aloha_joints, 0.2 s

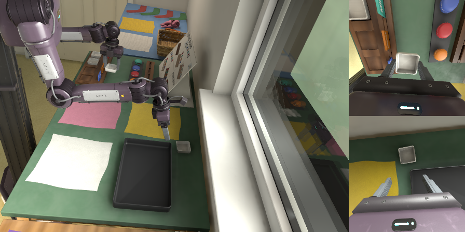R joints 10 3 13 94 -3 -87 4, 548 -336 93, 28 -7 -96, -24 -97 0, 85. L joints -14 11 -15 122 25 -107 -119, 359 197 92, 0 0 -100, 93 -37 0, 59. Torso joints 795. Base. Camera 246 -1150 846, 29 74 -61, 96 -25 16
[-0.237, 0.198, -0.264, 2.122, 0.445, -1.860, -2.077, 0.54, 0.173, 0.051, 0.225, 1.642, -0.057, -1.520, 0.075, 0.78, 0.795, 0.000, 0.000, 0.000]

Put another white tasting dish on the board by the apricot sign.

[-0.354, 0.201, -0.194, 2.202, 0.463, -1.836, -2.115, 0.50, 0.173, 0.051, 0.225, 1.643, -0.057, -1.520, 0.075, 0.78, 0.795, 0.000, 0.000, 0.000]
